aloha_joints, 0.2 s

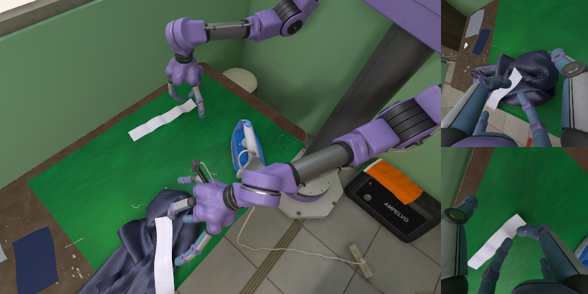R joints 24 10 74 50 -120 -59, 618 -344 69, 1 0 -100, -13 99 0, 195, tips 0 -110 179, 20 0 179, 0 109 179, -19 0 179. L joints 33 -7 57 29 -59 78, 833 104 122, 62 -29 -73, -43 -90 0, 195, tips 0 110 179, 23 0 179, 0 -110 179, -22 0 179. Camera 871 309 810, -30 -44 -85, -88 48 6
[0.582, -0.123, 0.993, 0.504, -1.036, 1.358, 1.00, 0.000, 0.110, 0.179, 0.023, 0.000, 0.179, 0.000, -0.110, 0.179, -0.022, 0.000, 0.179, 0.412, 0.171, 1.294, 0.878, -2.098, -1.031, 1.00, 0.000, -0.110, 0.179, 0.020, 0.000, 0.179, 0.000, 0.109, 0.179, -0.019, 0.000, 0.179]

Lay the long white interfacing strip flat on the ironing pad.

[0.582, -0.124, 0.994, 0.503, -1.036, 1.359, 1.00, 0.000, 0.110, 0.179, 0.023, 0.000, 0.179, 0.000, -0.110, 0.179, -0.022, 0.000, 0.179, 0.420, 0.175, 1.323, 0.922, -2.163, -0.991, 1.00, 0.000, -0.110, 0.179, 0.020, 0.000, 0.179, 0.000, 0.109, 0.179, -0.020, 0.000, 0.178]
